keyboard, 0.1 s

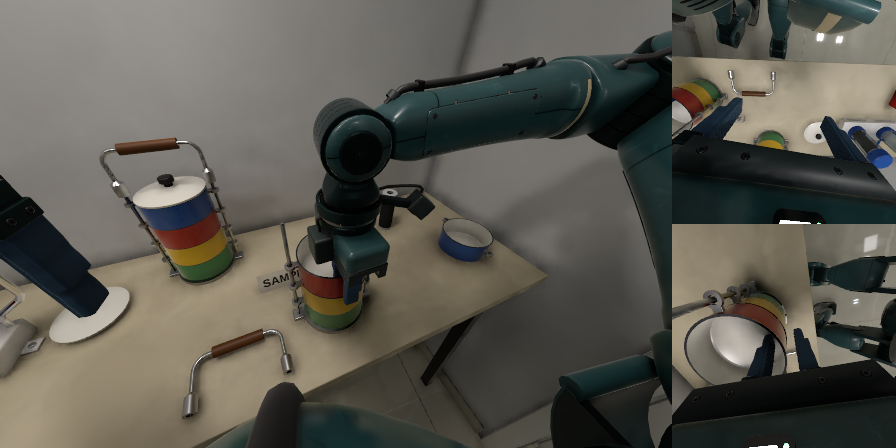R 14 272 205, 0 100 0, 38 0 -93, 28. L -236 136 82, 0 100 0, -98 0 -20, 110. Base. Camera 399, 0 61 79, 100 0 0

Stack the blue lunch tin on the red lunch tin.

R> d1 r11
